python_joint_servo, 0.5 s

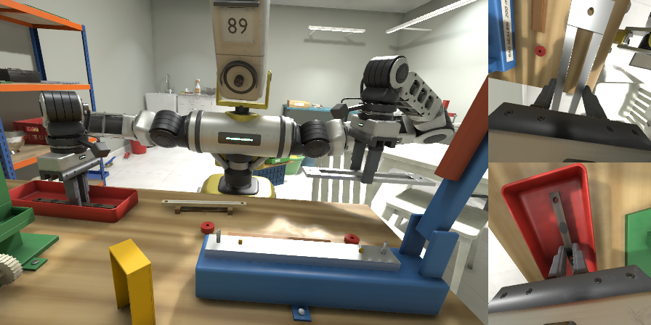R joints 143 91 -124 132 -78 104 -45, 283 -345 22, 0 1 -100, 100 -4 0, 13. L joints 146 76 -105 132 -52 110 -29, 249 281 126, 0 0 -100, -100 -1 0, 49. Torso joints 219. Base. Camera 742 23 295, -95 -1 -32, -3 100 7
right.servo_j([2.496, 1.590, -2.169, 2.302, -1.354, 1.820, -0.781])
right.gripper.move(0.013)
left.servo_j([2.550, 1.326, -1.831, 2.300, -0.914, 1.914, -0.502])
left.gripper.move(0.049)
torso.move(0.219)
base.move(0.000, 0.000, 0.000)

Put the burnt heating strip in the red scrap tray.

right.servo_j([2.486, 1.597, -2.174, 2.307, -1.367, 1.810, -0.785])
right.gripper.move(0.024)
left.servo_j([2.550, 1.325, -1.830, 2.299, -0.913, 1.915, -0.501])
left.gripper.move(0.039)
